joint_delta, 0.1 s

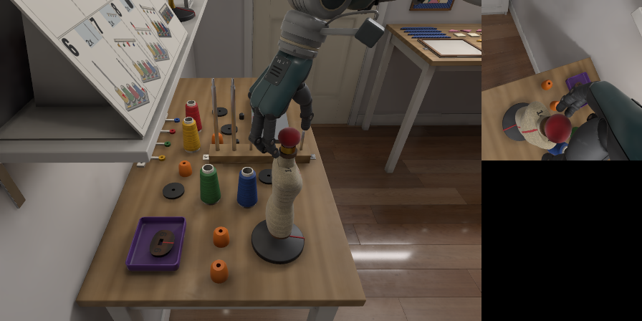R joints 127 72 -124 107 -76 69 168, 468 -299 290, -22 -22 -95, 69 65 -31, 59, tips 15 9 124, 24 84 126, 7 84 125, -10 40 66, -21 39 59. Torso joints 734. Base. Camera 475 139 591, 13 -76 -63, -99 -16 -1

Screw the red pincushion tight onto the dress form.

R508497509495513516486499t500500500i500501500m500500500r500500500l500500500 B500500500
